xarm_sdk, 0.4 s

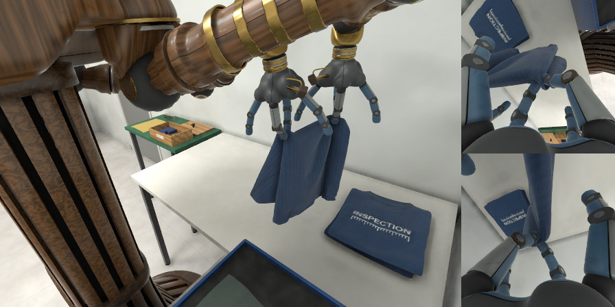R 538 -509 428, 7 2 -100, 94 33 8, 0, tips 0 -5 179, 115 0 177, -7 14 178, -115 0 177. L 371 -418 428, 18 -9 -98, -97 -20 -16, 1, tips 0 19 178, 115 0 177, 4 -1 175, -116 0 177. Base. Camera -206 -686 694, 68 57 -47, 61 -79 -8
right.set_servo_cartesian([538.1, -509.4, 427.6, 175.6, 0.4, 109.3])
right.set_gripper_position(0)
right.move_thumb(0.0, -5.3, 178.9)
right.move_index(115.4, 0.1, 177.0)
right.move_middle(-6.7, 13.9, 178.3)
right.move_ring(-115.0, 0.0, 176.7)
left.set_servo_cartesian([371.4, -418.0, 428.5, -171.0, -7.0, -79.5])
left.set_gripper_position(4)
left.move_thumb(0.0, 19.5, 177.5)
left.move_index(115.5, 0.0, 177.2)
left.move_middle(3.8, -1.1, 175.1)
left.move_ring(-115.6, 0.0, 176.6)
base.move(0.0, 0.0, 0.0)

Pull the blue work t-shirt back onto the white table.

right.set_servo_cartesian([531.7, -462.7, 414.5, 176.5, 0.0, 119.4])
right.move_thumb(0.0, 18.1, 162.3)
right.move_index(115.7, 0.1, 176.4)
right.move_middle(0.3, -19.2, 154.8)
right.move_ring(-115.1, 0.0, 176.6)
left.set_servo_cartesian([353.1, -401.6, 415.4, -174.3, -6.6, -68.9])
left.set_gripper_position(0)
left.move_thumb(0.0, -0.5, 164.7)
left.move_index(114.5, 0.0, 177.2)
left.move_middle(0.1, 24.9, 154.6)
left.move_ring(-115.7, 0.0, 176.5)
base.move(0.1, 0.0, 0.0)
